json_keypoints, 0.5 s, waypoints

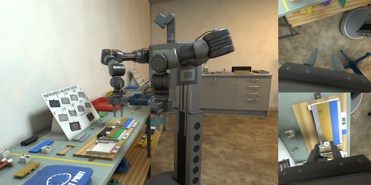R 468 20 94, 1 0 -100, -79 61 0, 36. L 412 440 145, -1 0 -100, -93 -37 1, 44. Base. Camera 869 1148 461, -43 -88 -18, -90 44 -2
{"right": {"points": [467.0, 20.2, 214.5, 490.0, 3.0, 94.6, 445.3, 37.2, 94.3]}, "left": {"points": [412.6, 439.8, 265.4, 382.3, 427.7, 145.6, 441.7, 451.4, 145.2]}, "base": [0.0, 0.0, 0.000]}

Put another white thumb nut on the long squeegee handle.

{"right": {"points": [413.0, -169.3, 226.7, 435.3, -187.1, 106.6, 389.6, -151.4, 106.8]}, "left": {"points": [412.7, 438.6, 266.7, 382.4, 426.7, 146.8, 441.8, 450.4, 146.5]}}
